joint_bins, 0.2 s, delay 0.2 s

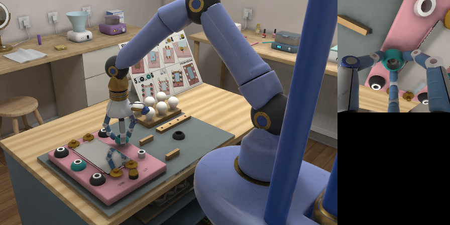R joints 2 41 23 98 -20 46 -57, 503 129 72, -1 0 -100, 4 100 0, 39, tips 0 -28 146, 24 14 146, -24 14 145. Torso joints 572. Base. Camera -315 753 696, 61 -64 -46, -72 -69 1

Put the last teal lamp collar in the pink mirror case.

128 129 127 128 127 127 128 45 128 128 128 128 128 128 128 128 128 128 128 128 128
